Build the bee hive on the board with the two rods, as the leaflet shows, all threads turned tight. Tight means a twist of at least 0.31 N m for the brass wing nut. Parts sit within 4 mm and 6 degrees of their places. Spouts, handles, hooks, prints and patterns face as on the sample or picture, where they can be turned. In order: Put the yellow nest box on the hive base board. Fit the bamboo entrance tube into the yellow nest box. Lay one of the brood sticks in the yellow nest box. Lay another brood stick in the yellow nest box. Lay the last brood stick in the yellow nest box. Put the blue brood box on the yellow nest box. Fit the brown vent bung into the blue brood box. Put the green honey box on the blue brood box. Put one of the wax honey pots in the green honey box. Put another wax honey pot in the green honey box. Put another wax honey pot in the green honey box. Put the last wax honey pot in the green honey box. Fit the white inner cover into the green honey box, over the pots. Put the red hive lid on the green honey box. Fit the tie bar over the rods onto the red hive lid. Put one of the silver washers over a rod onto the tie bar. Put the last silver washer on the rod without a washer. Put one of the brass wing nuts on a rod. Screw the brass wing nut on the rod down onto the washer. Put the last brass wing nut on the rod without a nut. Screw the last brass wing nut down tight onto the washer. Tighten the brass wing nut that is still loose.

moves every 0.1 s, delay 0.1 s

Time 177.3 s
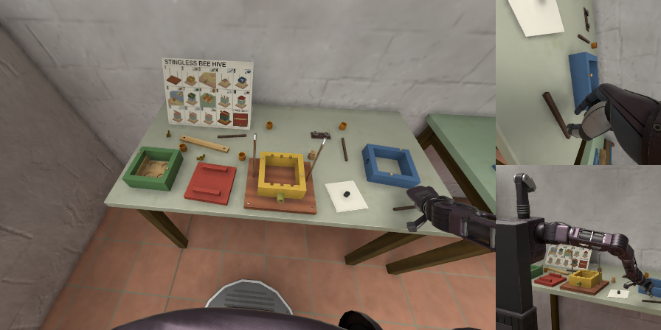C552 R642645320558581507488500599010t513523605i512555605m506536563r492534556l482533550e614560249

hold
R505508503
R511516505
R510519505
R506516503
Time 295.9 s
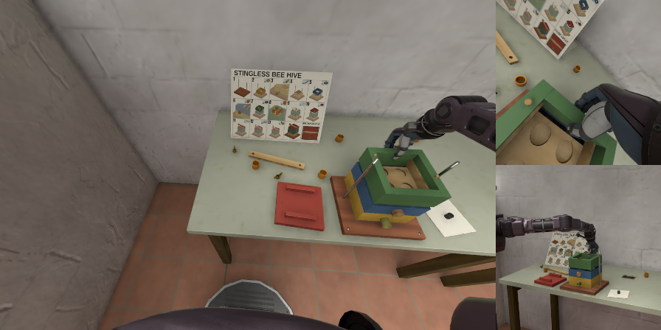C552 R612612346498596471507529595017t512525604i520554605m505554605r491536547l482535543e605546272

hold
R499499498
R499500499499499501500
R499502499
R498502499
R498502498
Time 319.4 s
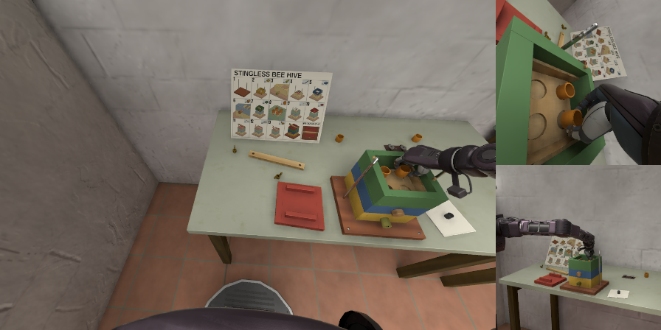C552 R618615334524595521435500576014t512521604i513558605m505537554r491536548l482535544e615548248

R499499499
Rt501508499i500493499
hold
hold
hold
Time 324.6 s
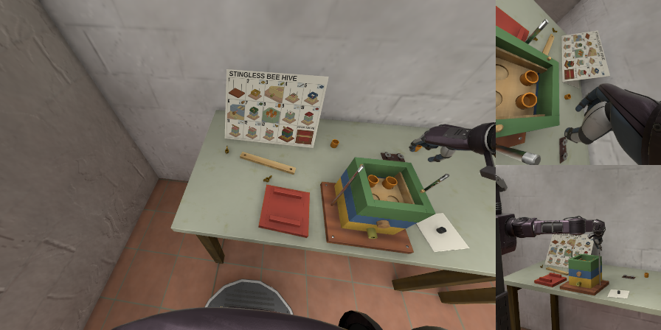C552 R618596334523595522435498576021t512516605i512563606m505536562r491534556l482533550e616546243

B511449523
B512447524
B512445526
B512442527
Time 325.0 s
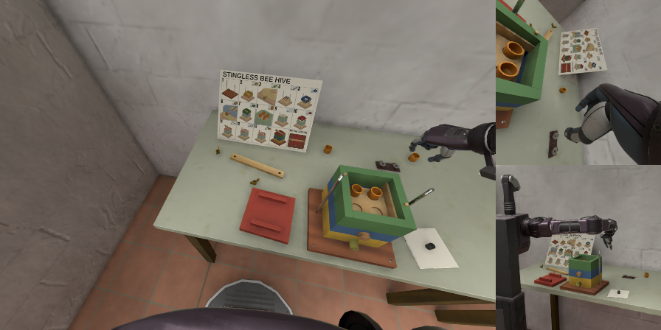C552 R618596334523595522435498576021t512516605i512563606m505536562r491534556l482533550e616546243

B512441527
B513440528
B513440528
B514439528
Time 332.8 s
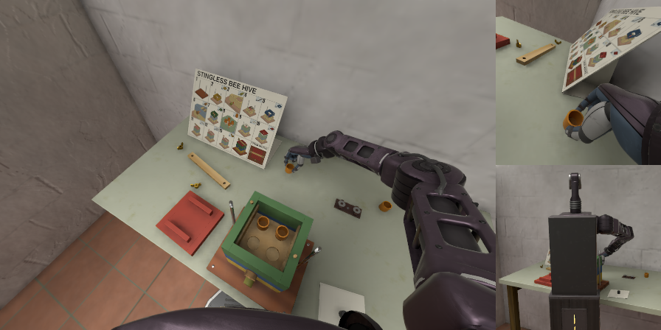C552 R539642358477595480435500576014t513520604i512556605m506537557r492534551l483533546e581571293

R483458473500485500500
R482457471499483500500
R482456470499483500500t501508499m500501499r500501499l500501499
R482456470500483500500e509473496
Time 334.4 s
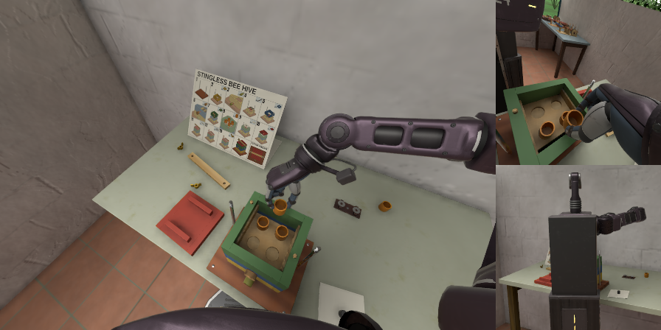C552 R517599291504595470401500489015t513520605i513556605m506538554r492535548l482534544e596541284

R492504462499488500500
R494508472500491501500
R496511483500495500500
R498513493500498500500
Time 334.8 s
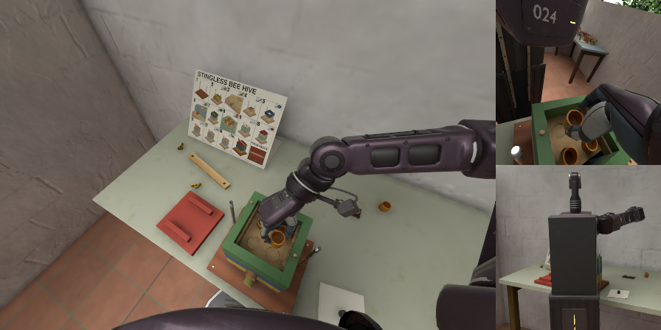C552 R515601278508595470403500474015t513520605i513556605m506538554r492535548l482534544e595542286

R498515498
R499516499
R499515500
R499515500
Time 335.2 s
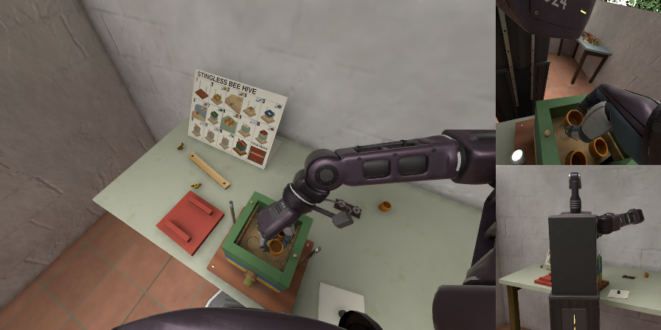C552 R514608276508595470404500473015t513520605i513556605m506538554r492535548l482534544e594547287

R499514500
R499514499e497507502
R499511499e497504502
R499506500
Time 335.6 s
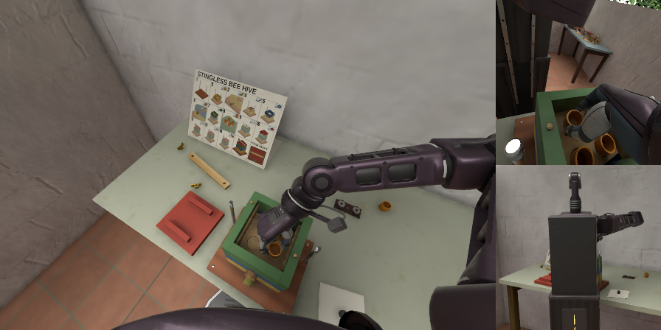C552 R514613276508595470404500473015t513520605i513556605m506538554r492535548l482534544e593549288

hold
hold
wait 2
R498501499501500500500
R497503499
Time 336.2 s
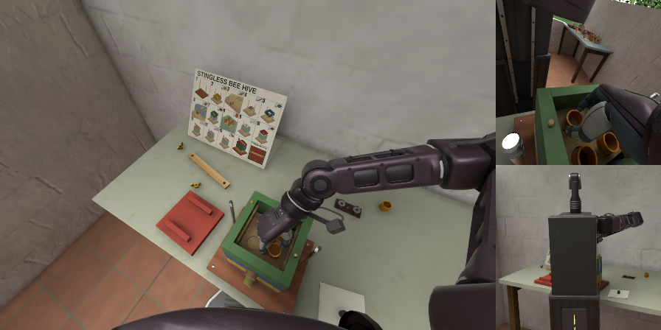C552 R514614276508595471404500473015t513520605i513556605m506538554r492535548l482534544e593549288

R498504499501500500500
R499504499
R499504499
R499504499
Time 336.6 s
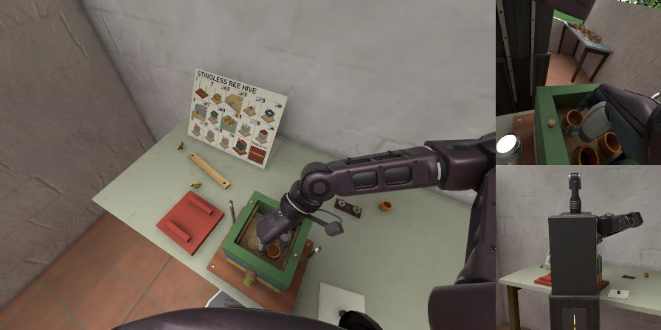C552 R514616276508596472404500473015t513520605i513556605m506538554r492535548l482534544e592550288

R499503500
hold
hold
hold
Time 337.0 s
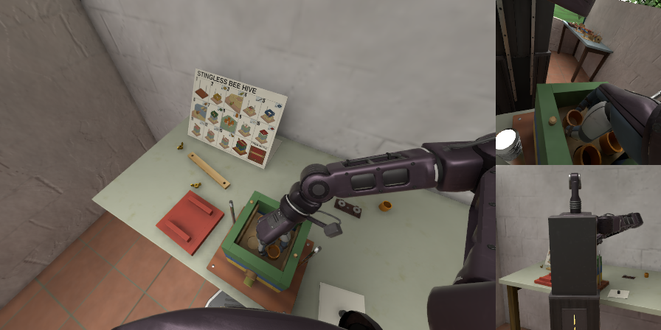C552 R514617276508596472404500473015t513520605i513556605m506538554r492535548l482534544e592551288

Rt500504499i500496499
Rt501500500i500499500
Rt500498500i500502500
Rt500496500i500504500
Rt500496500i500504500
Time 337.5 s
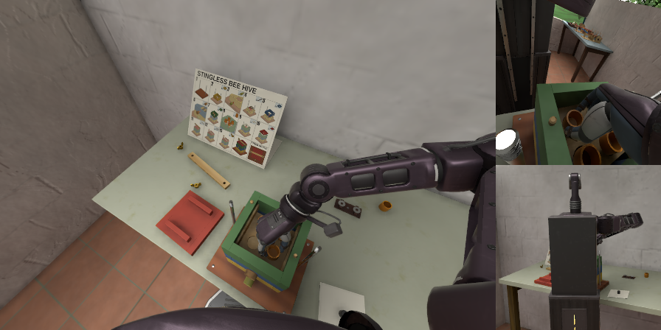C552 R514617276508596472404500473017t513518605i512558605m506538554r492535548l482534544e592551288

Rt500498500i500504500m500500501r500500501l500500501
Rm500499504l500500502
Rt500501500m500500505r500499505l500499502
R499493499m500500505l501498503
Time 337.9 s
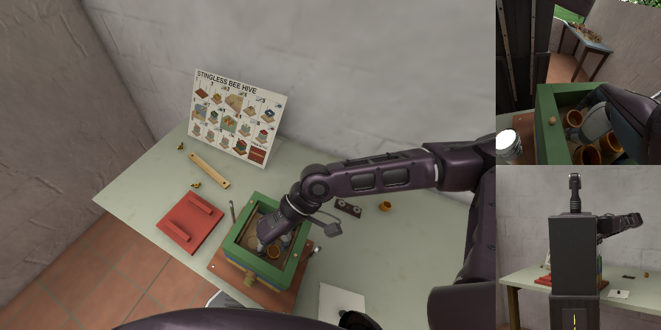C552 R514617276508596472404500473022t513515605i512562605m506537557r492535549l482534545e592551288

R499482499m500500504l501498503
R500473501501501500500r500500502
R501468504501503500500r500500502e508478492
R504466508502506500500m500500501l500500501
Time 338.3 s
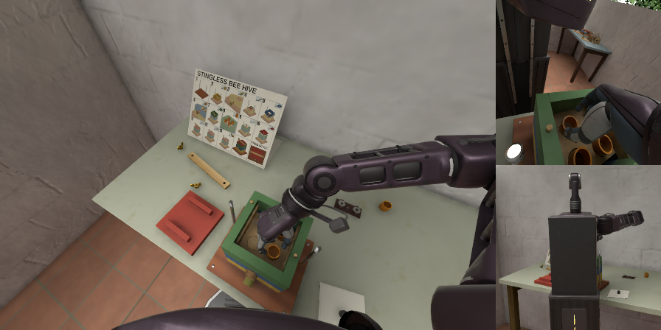C552 R514607277507596473403500475021t513516605i512563605m506537562r492534554l483532548e594545286

R506466513503510500500
R511470517503514500500l500500501
R515476520504517500500
R519485519505519500500
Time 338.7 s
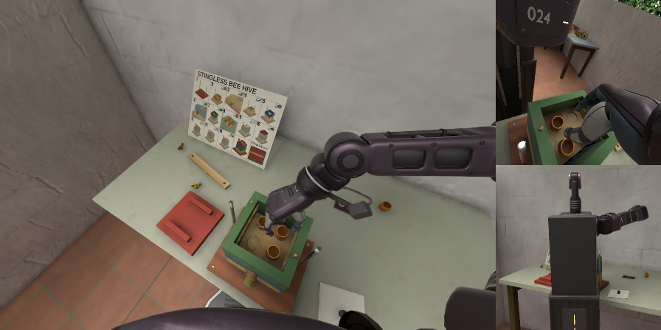C552 R518596282503597476401501490021t513516605i512563605m506537562r492534555l482532549e599539280

R523495517506519500500l500501501
R527504514505519500500
R530511512505519499500
R532515511505519498500
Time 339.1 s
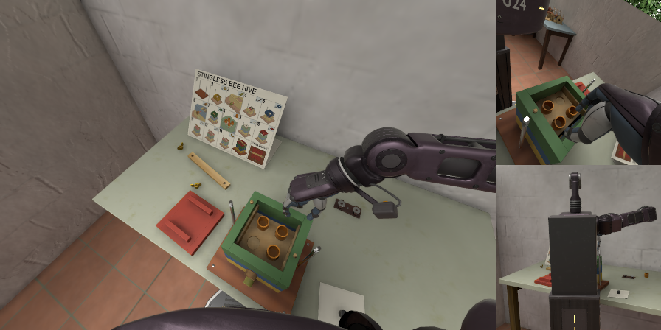C552 R530596290497599484402500521021t513516605i512563605m506537562r492534555l482533550e610540262

R532516510505519498500
R532516510505519498500
R532516510505519497500
R532517511505519496500
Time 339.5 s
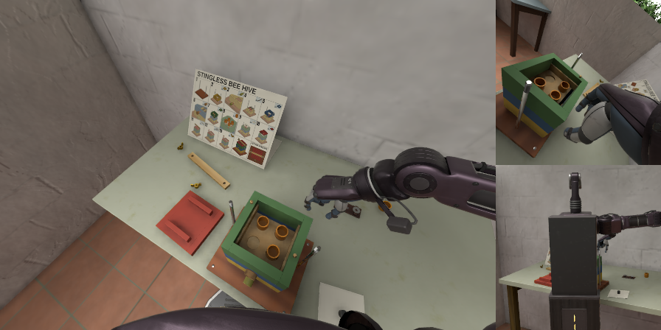C552 R544603295496600492412500548021t513516605i512563605m506537562r492534555l482533550e615546247

R531517511505519496500
R531516511505519496500
R532516510504519496500
R532516511504520496500
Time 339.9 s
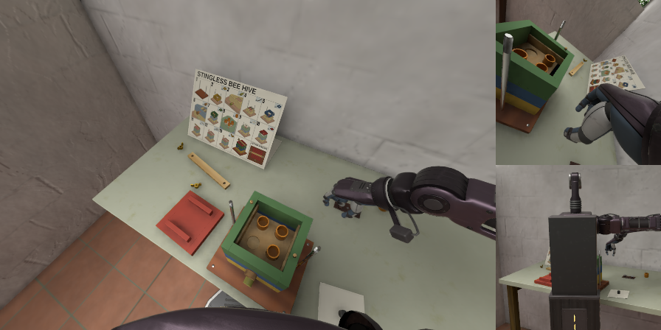C552 R556609300499600498426500567021t513516605i512563605m506537562r492534555l482533550e617549239

R532517511504519496500
R531517511503519495500
R531516511503519495500
R531516512503519495500
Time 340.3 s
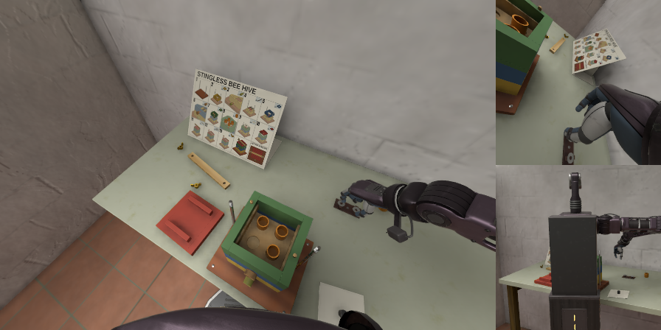C552 R570616304505600502448501585021t513516605i512563605m506537562r492534555l482533550e617551233

R532516512502519495500
R531516512502519494500
R531517511502519494500
R531516511501519494500
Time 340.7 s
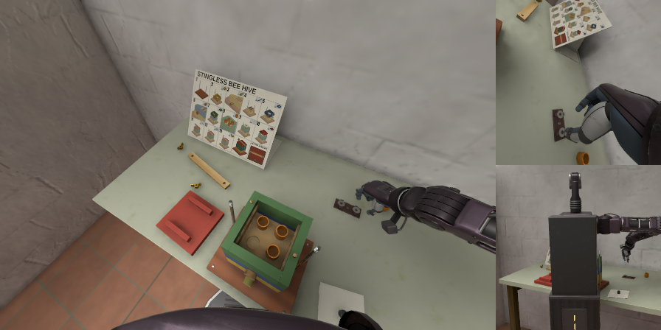C552 R584623309513599503473501596021t513516605i512563605m506537562r492534555l482533550e617551233

R532516512501520495500
R532516513501520495500
R531517512500519494500
R531517512500519494500
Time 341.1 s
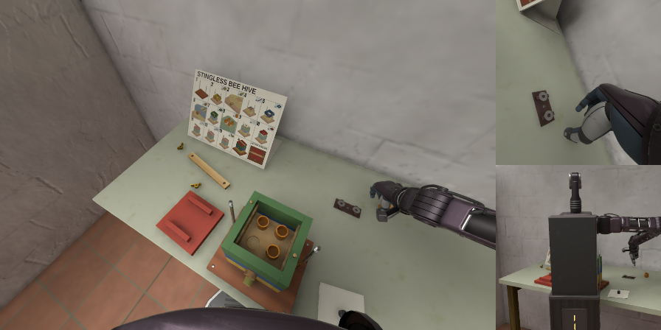C552 R600631315522598498505501600021t513516605i512563605m506537562r492534555l482533550e616553241

R531516512500519494500
R530515512499518495500
R528514511499516495500
R524512509499512496500
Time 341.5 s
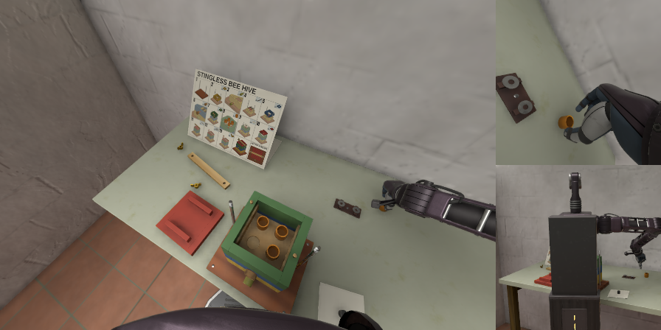C552 R613638319527596491530501595021t513516605i512563605m506537562r492534555l482533550e614555250

R518509507499507498500
R512506504500504499500
R506502502
hold
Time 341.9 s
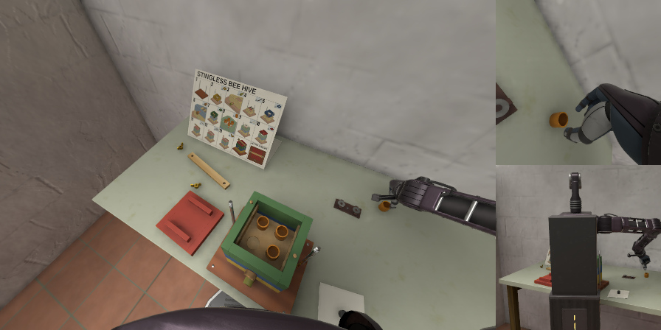C552 R619641321528595488537500593021t513516605i512563605m506537562r492534555l482533550e613557253

hold
R499500499
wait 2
R499499500
hold
R500505500t499498500i500502500
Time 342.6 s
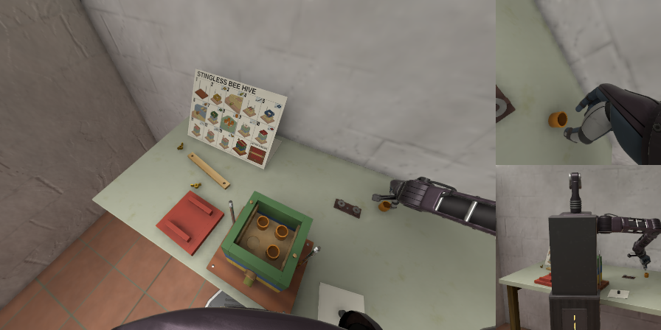C552 R619641321528595489537500593021t513516605i512563605m506537562r492534555l482533550e613557254

R502515501
R503521502t500498500e495507513
R502519502
R501514502
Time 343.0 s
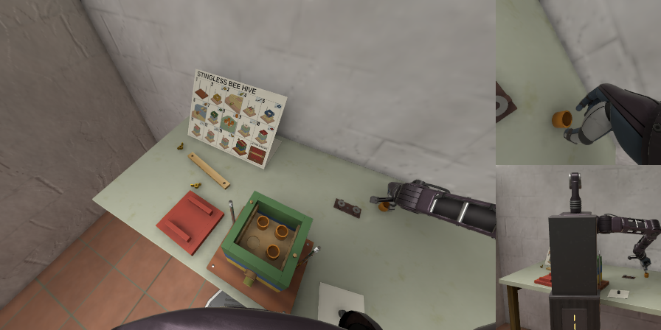C552 R620646322528595488537500593023t512514605i512564605m506537562r492534555l482533550e612559257

R500512500
R499507500
R499503499
hold
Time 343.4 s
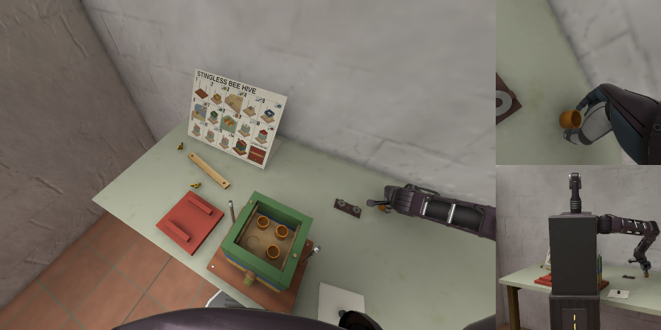C552 R621652322528595488537500593024t513514605i512564605m506537562r492534555l482533550e611561259

R499500499
hold
hold
R499499500
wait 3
Rt500506500i500495500
hold
Rt500506500i500494500
